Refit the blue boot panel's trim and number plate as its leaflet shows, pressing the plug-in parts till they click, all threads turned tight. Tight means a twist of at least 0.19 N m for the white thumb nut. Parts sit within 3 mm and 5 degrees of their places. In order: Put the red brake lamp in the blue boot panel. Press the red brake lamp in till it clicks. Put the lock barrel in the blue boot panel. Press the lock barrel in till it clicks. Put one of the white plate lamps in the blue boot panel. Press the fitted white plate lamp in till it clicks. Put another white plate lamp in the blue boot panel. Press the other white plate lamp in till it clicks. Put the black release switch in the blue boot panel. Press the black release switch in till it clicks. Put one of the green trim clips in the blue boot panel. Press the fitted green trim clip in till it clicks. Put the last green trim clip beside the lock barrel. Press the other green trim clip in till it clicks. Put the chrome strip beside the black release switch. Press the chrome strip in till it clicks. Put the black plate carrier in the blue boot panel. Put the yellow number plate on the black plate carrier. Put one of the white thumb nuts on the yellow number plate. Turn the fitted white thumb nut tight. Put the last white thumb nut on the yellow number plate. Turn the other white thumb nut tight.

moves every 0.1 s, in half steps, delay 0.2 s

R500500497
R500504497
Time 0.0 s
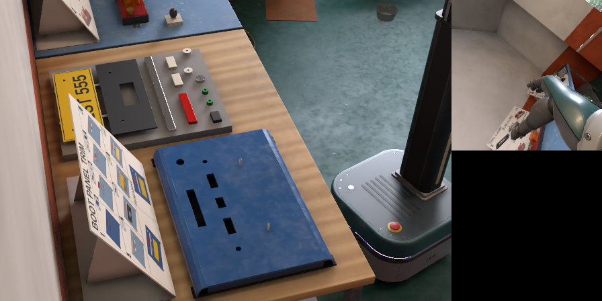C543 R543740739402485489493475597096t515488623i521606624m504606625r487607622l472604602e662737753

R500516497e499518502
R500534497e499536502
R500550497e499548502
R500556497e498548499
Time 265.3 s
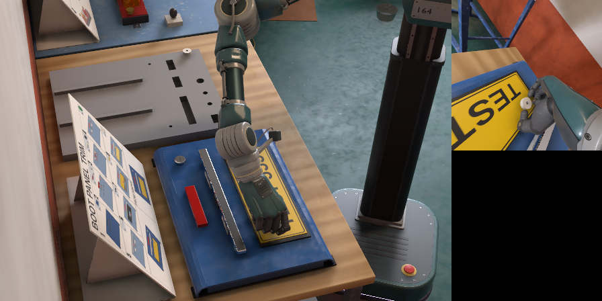C543 R530808511497600498575501434019t517523607i517570607m506544574r490540566l478539560e516730601

hold
hold
hold
hold
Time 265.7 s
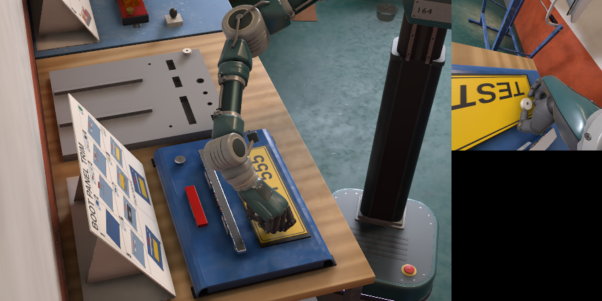C543 R530808511499600497589500455019t517523607i517570607m506544574r490540566l478539560e519733596

Rt501504500i501496501
Rt501505500
Ri501495500
Rt500503500i500494500
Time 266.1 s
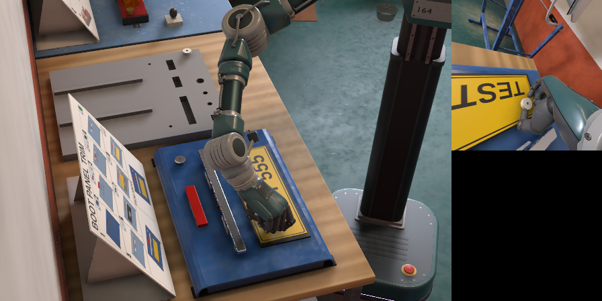C543 R530808511498600497589500455016t517525607i517568608m506544574r490540566l478539560e519733596

Rt499497500
Rt500500499i500498499
Rt500505497i501495496m500500497r500501498l501501498
Rt501509497i502492495r500500497
R502500501500510500500m500500497r500500497l501501497
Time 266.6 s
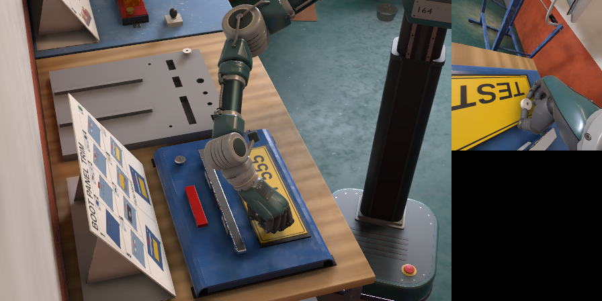C543 R530808511498600497589500455013t517526606i518564608m506544574r490540566l478539560e519733596

R502500501502544501500t501508497i502490496m500500497r500500497
R500500503502578501500t500506498i501492497m500500497r500500497l500500498
R500500503500584500500t501507498i501491497m500500497r500500497l500500498e471474553
R500500503500574500500t501507497i501490496m500500497r500500497l500500498
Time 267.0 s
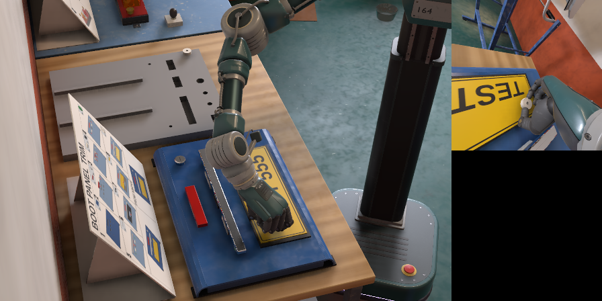C543 R530808511497600498579501439011t517528606i518564608m506544570r490540562l479540556e517731601

R500500503500566500500t502508497m500500497r500501497l500501498
R500500503500564500500m500500497r500501497l500501498
R500500503500562500500m500500497l500501498e495498516
R502500504500560500500
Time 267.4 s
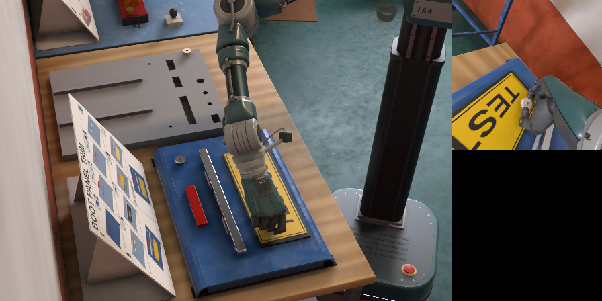C543 R530808511496600500544501410010t516529606i518564608m507544566r490540559l478540554e513727606

R502500504500560500500m500501498r500501499l500501498
R502502504500562500500
R502502504500574500500
R502500504500590500500r499501499
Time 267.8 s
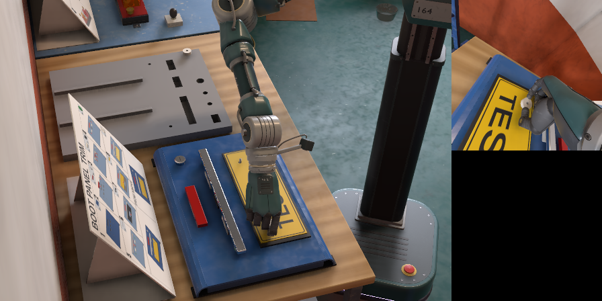C543 R530808511497600501499501400011t517529607i518564608m507545563r490541557l478542551e513729609

R502500504500604500500
R502500504502612501500e539550449
R502500504502616501500
R502500504502620501500
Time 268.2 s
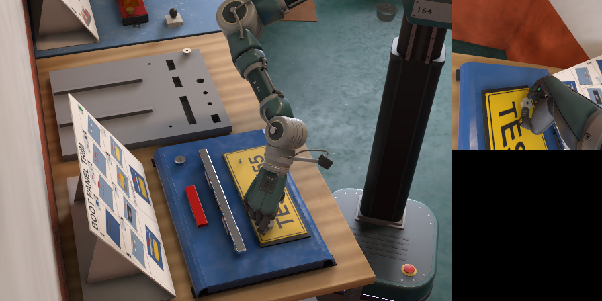C543 R530808512498600502440501420011t517529607i518564608m507545562r489542556l478542551e519738604

R502500504502620501500
R503500502503620500500e573534417
R503500502503618500500
R503500502503618500500
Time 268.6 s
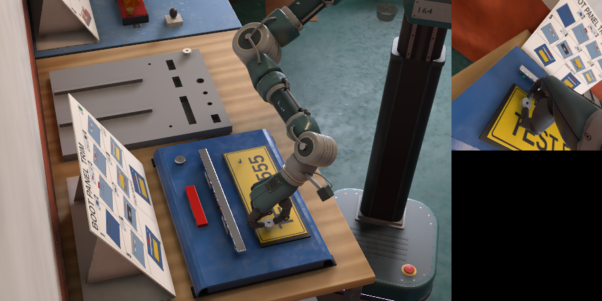C543 R530808512500600503402501479011t517528607i518564608m507545562r489542556l478542551e528746594

R505500504503618500500
R506500502503618500500e560476417
R506500502503618500500e544450418
R504498501502618501500
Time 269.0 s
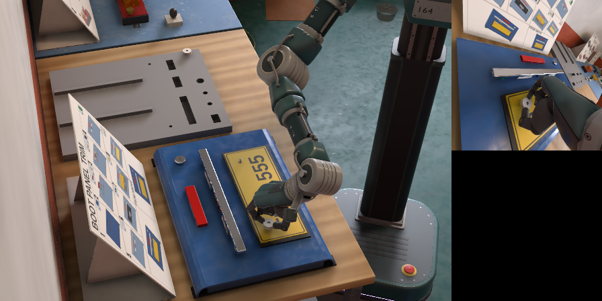C543 R530807512503600502418501557011t516528607i518563608m507545562r489542556l478542551e542750578

R504498501502590501500
R506500502500544500500
R505498504500512500500
Rt502505497i501494497r500501500
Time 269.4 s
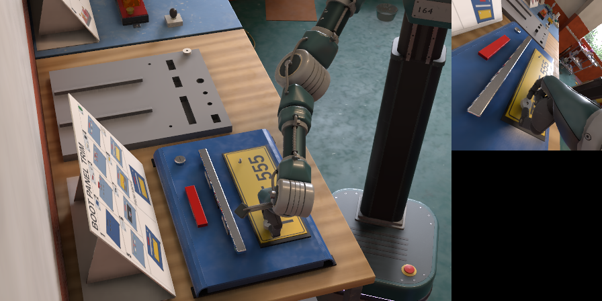C543 R531808511503600501484500599011t516529607i518563608m507545562r489542556l478542551e552741563

Rt502506496i501493497
R503500502500498500500t501505498i501494498
Rt499501499i500498499r500499500
R503500502500496500500t499499500i500501500
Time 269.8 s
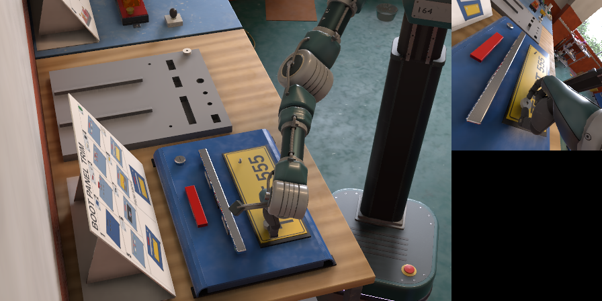C543 R531807511503600500486500599011t518529607i518564608m507545562r490543556l478542551e552741563

Rt499498500
R503498502500486500500t499497500i500502500
R500498503497450500500t499497500i500502500e473514527
R499498504497412500500t499495500i499506500m500499502r500500502l500499501
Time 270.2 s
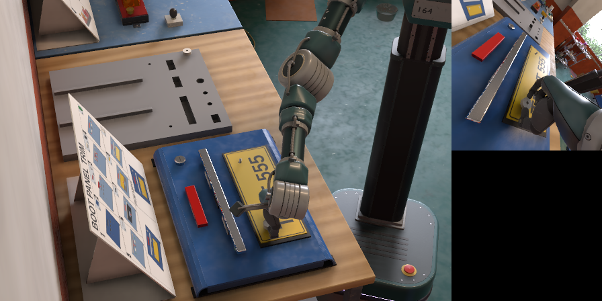C543 R531808511504600501484500599013t517527607i517565608m507545562r490542556l478542551e552741563

R500498507499390502500t500497500i499505499m500499507r500499504l500499503
R500498503500384500500t501499500m500499508l501498503e437506560
R500498503500384500500i500500499m500499507r500499506l501498506
R499500502500384500500i500499500m500500505l500500503
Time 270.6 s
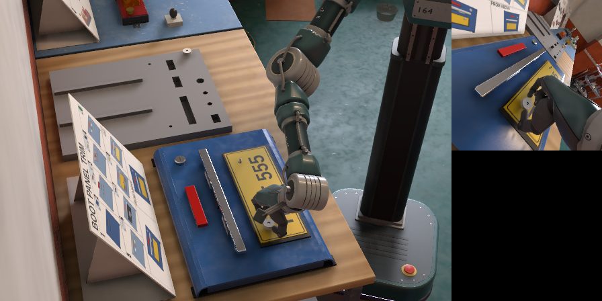C543 R531808512503600502438501578020t516523607i517570608m507544565r490542558l478541552e544745572

R499500502498384499500r500499504l500500503e430474570
R500498500498382499500m500500502r500500502
R500498500497382500500r500500502l501500502
R503498500497382500500e441460575
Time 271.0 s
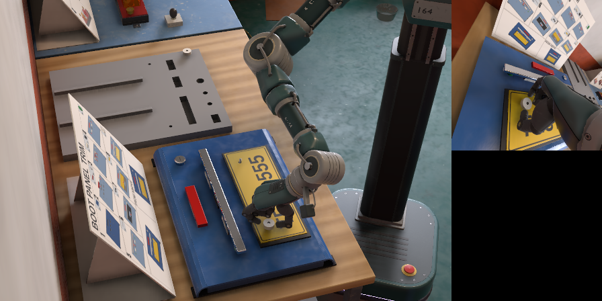C543 R530808512501600504400501498019t517523607i517571607m507544573r490540564l478540557e527740589

R501498498498384499500l501500501
R500496497498384499500l500499501
R500498497498390499500e464452550
R501496498498398499500e472446529
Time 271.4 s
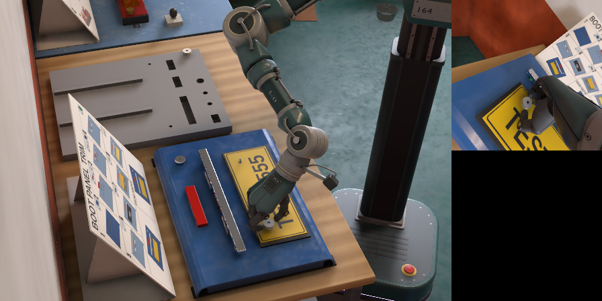C543 R530808512497600504433501426019t517523607i517570607m507543574r490540566l479540559e516732603

R500496497497416498500
R500494497497434498500
R500496497498446499500
R500496497498450499500
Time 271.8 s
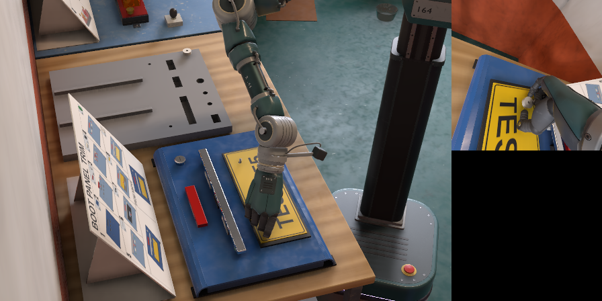C543 R530808512496600502493501400019t517523607i517570607m507543574r490540566l478539559e512724607

R500498497498450499500
R501498498498448499500
R503496500500448500500
R504496501500448500500
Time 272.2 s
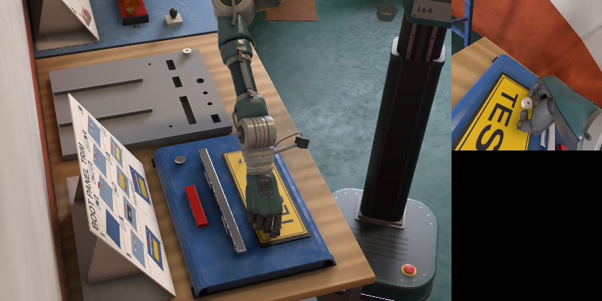C543 R530808511497600500524501403019t517523607i517570607m507543574r490540566l478539559e512721605

R504496501498448499500e514542491
R506498499498436499500e523556485
R505500504500416500500e535560461
R506498502498414499500
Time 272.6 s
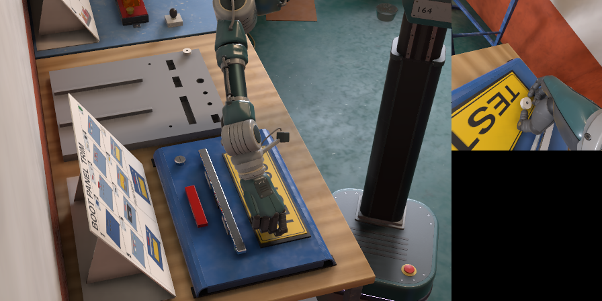C543 R530808511497600499560501420019t517523607i517570607m507543574r490540566l478539559e515727603

R504498501498446499500
hold
hold
hold
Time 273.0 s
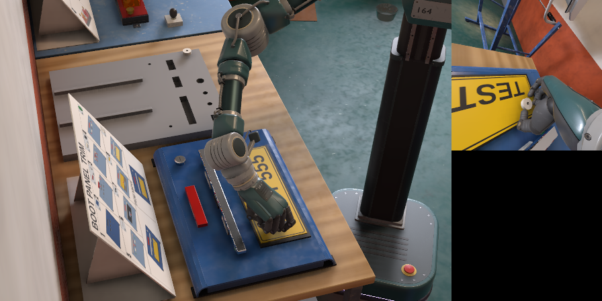C543 R530808511499600497589500455019t517523607i517570607m507543574r490540566l478539559e519733595

hold
hold
hold
R502500501
